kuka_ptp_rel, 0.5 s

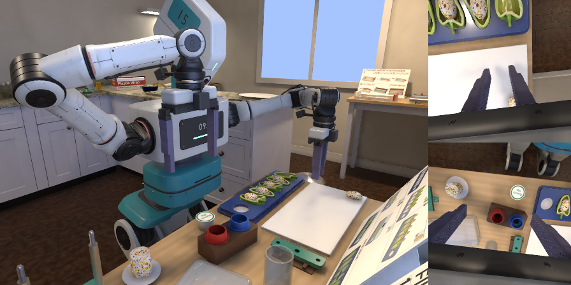R joints 152 48 -110 113 -43 100 -118, 310 -208 231, 0 0 -100, 0 100 0, 128. L joints 108 53 -94 105 -76 97 -123, 438 252 78, 0 -1 -100, -7 100 -1, 36. Torso joints 206. Base. Camera 777 -646 466, -64 71 -29, 74 67 -1

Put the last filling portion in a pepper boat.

L: PTP_REL {A1 -3.41, A2 -6.92, A3 -1.05, A4 -19.83, A5 -7.75, A6 -5.26, A7 -10.12}
